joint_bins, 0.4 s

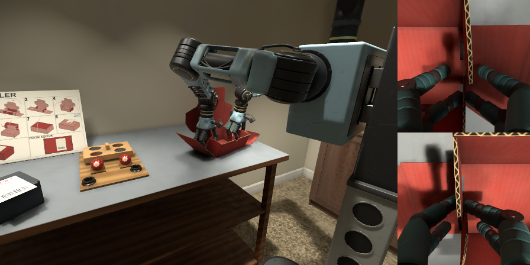R joints 88 38 -106 101 -102 70 153, 488 -137 47, 13 0 -99, -4 100 0, 0, tips 21 -10 132, 19 4 125, -19 26 131, -19 -26 131. L joints 101 17 -123 85 -76 62 154, 491 69 43, 0 1 -100, -3 100 1, 32, tips 19 24 131, 19 -24 131, -19 -6 125, -19 8 126. Torso joints 658. Base. Camera -147 684 385, 71 -64 -30, -66 -75 2

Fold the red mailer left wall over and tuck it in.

122 124 127 116 126 122 122 0 125 128 125 128 128 128 128 128 128 128 128 128 128 128 128 128 128 128 128 73 128 128 128 128 128 128 128 128 128 128 128 128 128 128 128 128
